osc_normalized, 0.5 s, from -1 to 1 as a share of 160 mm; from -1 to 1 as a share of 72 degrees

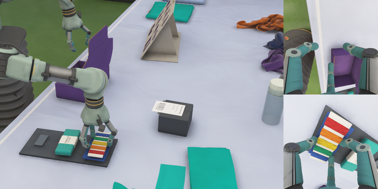R 541 -509 841, 0 0 -100, -97 25 0, 58, tips 0 -45 147, 28 17 145, -28 18 145. L 441 121 925, 18 0 -98, 97 17 17, 70, tips 0 43 145, 37 -22 146, -37 -21 145. Base. Camera 595 -1567 1656, 8 86 -51, 100 -8 3

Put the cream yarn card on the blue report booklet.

[0.005, 0.002, -0.016, 0.000, 0.000, 0.000, 0.39, 0.000, 0.000, 0.000, 0.000, 0.000, 0.000, 0.000, 0.000, 0.000, 0.000, 0.000, 0.000, 0.000, 0.000, 0.000, 0.02, 0.000, 0.000, 0.000, 0.000, 0.000, 0.000, 0.000, 0.000, 0.000, 0.000, 0.000, 0.000]
